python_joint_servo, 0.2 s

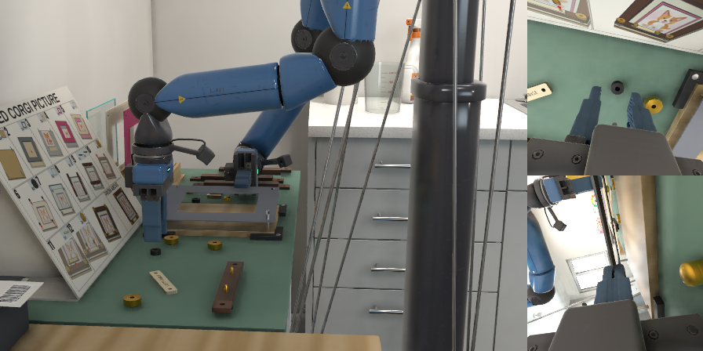R joints 26 3 34 65 -101 -57, 273 -88 50, -1 99 -10, 0 -10 -99, 1. L joints -3 -6 88 0 -82 3, 391 200 43, 0 0 -100, 0 -100 0, 34. Torso joints 845. Base. Camera 123 1350 418, 7 -97 -23, -100 -7 0
right.servo_j([0.453, 0.053, 0.589, 1.138, -1.755, -0.991])
right.gripper.move(0.001)
left.servo_j([-0.049, -0.100, 1.541, 0.002, -1.439, 0.049])
left.gripper.move(0.034)
torso.move(0.845)
base.move(0.000, 0.000, 0.000)

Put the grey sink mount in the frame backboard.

right.servo_j([0.453, 0.048, 0.597, 1.139, -1.757, -0.988])
right.gripper.move(0.009)
